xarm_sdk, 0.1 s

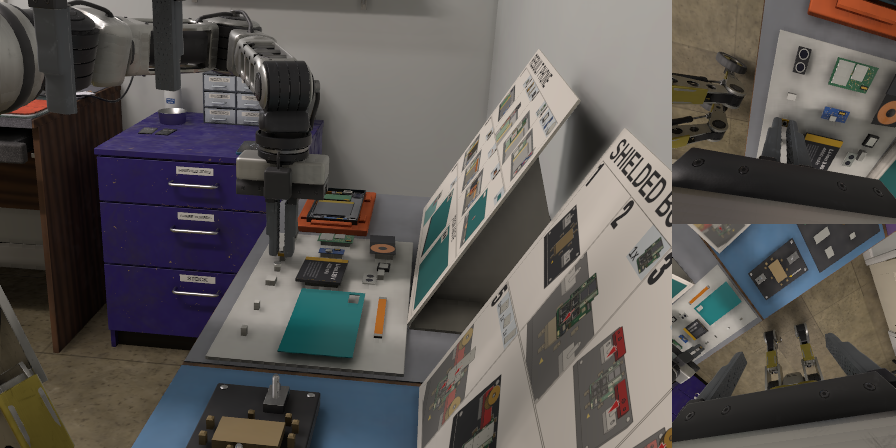R 384 -42 285, 0 0 -100, 0 -100 0, 110. L 324 314 22, 0 0 -100, 94 35 0, 9. Base. Camera 811 -517 394, -42 85 -33, 89 45 3
right.set_servo_cartesian([383.7, -41.9, 285.2, -180.0, 0.0, 0.0])
right.set_gripper_position(850)
left.set_servo_cartesian([324.0, 314.5, 21.6, -179.8, 0.1, 110.2])
left.set_gripper_position(68)
base.move(0.0, 0.0, 0.0)

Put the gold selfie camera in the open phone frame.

left.set_servo_cartesian([324.0, 317.6, 32.1, -179.8, 0.1, 110.2])
left.set_gripper_position(0)
